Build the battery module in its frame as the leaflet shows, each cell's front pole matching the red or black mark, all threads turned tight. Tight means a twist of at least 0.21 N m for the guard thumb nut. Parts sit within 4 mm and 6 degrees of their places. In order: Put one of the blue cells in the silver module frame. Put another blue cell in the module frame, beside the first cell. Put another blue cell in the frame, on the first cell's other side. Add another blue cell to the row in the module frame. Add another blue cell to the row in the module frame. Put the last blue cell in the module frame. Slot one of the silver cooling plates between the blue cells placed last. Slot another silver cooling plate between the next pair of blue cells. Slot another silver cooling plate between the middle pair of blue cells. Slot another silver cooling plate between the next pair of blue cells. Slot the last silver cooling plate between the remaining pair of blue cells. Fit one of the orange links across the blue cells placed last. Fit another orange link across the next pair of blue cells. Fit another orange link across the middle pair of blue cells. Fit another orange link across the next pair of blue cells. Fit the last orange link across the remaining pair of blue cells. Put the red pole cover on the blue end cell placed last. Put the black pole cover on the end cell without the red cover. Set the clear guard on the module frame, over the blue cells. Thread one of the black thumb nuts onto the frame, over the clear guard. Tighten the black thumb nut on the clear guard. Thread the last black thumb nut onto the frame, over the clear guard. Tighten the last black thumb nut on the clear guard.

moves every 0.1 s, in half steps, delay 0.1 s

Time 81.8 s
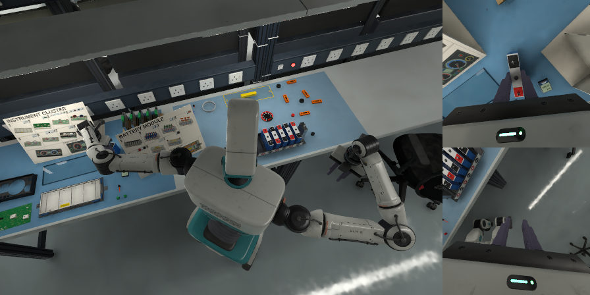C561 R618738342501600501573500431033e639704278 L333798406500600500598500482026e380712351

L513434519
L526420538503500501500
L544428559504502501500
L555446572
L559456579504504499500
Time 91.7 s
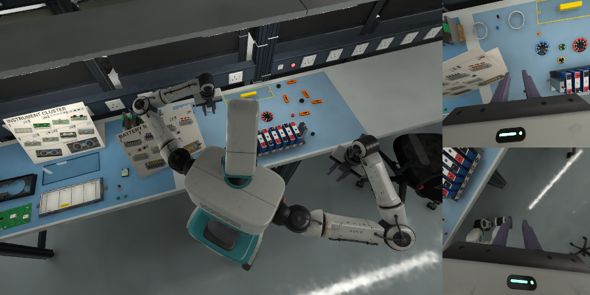C561 R618738342500600501573500431033e639704278 L478746438497599517597499524033e411704412

L398476523505502502500
L396478523507500502500
L396480523508500504500
L396480523508500504500
L396480523508500504500
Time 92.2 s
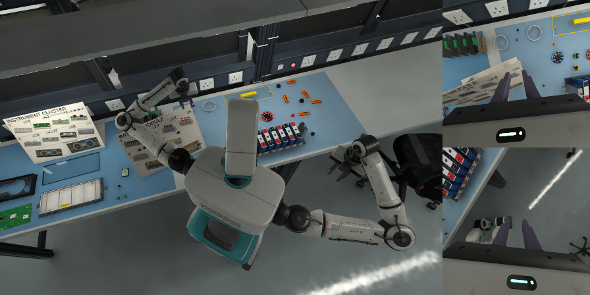C561 R618738342500600501573500431033e639704278 L450740444496597523597499523033e394708395

L396480523508500504500
L396482523508500504500
L396484523507500502500e479516457
L396486523507502502500e486516465
L394486524508502504500e489516468
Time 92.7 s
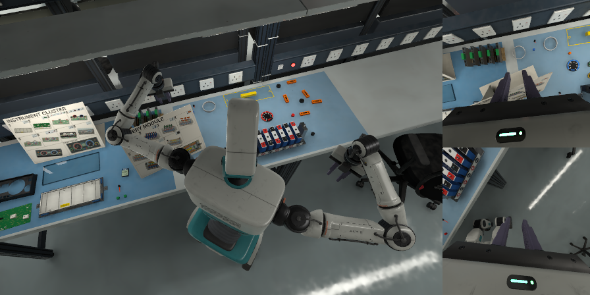C561 R618738342500600501573500431033e639704278 L421735450494596529598499522033e386712381

L394486524508500504500e491510474
L396488523508500504500e493508479
L395488521508500504500
L394488524508500504500
L394490524508500504503
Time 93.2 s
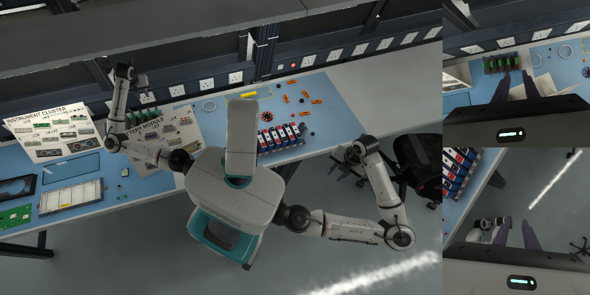C561 R618738342501600501573500431033e639704278 L392731456493593535598499521033e384714375

L395492526510500503500
L395492526510500503500
L395492526508500504500
L395494526508500504500
L397504525508500504500
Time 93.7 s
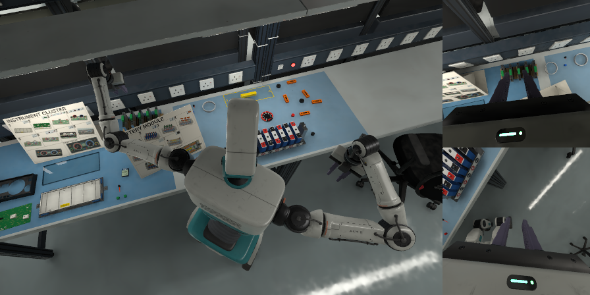C561 R618738342501600501573500431033e639704278 L363729463493591541598499520036e384713377

L405518525508500506500
L434552518
Re501500502 L466584512e487520469
L487602505e483528451
L499606504503500501500e483526451
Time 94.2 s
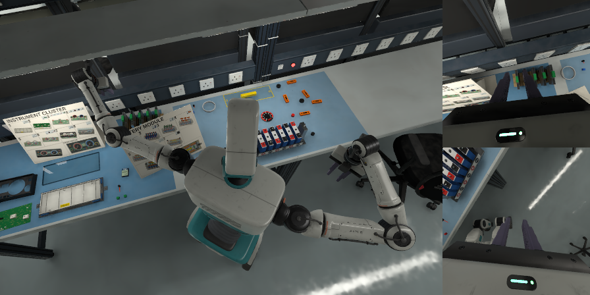C561 R618738342501600501573500431033e639704278 L342740467491589545598500519036e385712380

L505608502e487526462
L505608502
L505608502
L504602501
L505578502
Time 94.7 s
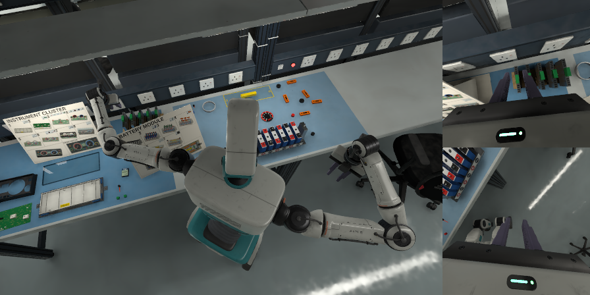C561 R618738342501600501573500431033e639704278 L342769467490589546598501519036e383718370

L503554501
L502528499
hold
hold
hold
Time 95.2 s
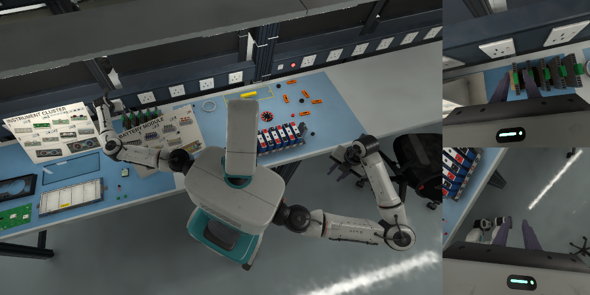C561 R618738342501600501573500431033e639704278 L342782467491588546598500519036e383720369

hold
L497512499
L494524496500498500500
L494534496
L497538497
L497534499
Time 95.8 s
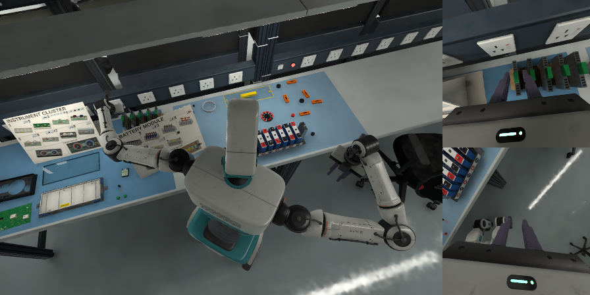C561 R618738342501600501573500431033e639704278 L341786467491588546598500520036e383721369

L500526500
L500516500
hold
hold
L500498500500500500470
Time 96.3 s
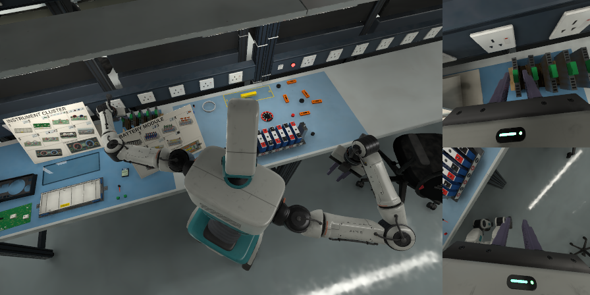C561 R618738342501600501573500431033e639704278 L341792466491588546598500520036e383721370

hold
hold
hold
hold
hold
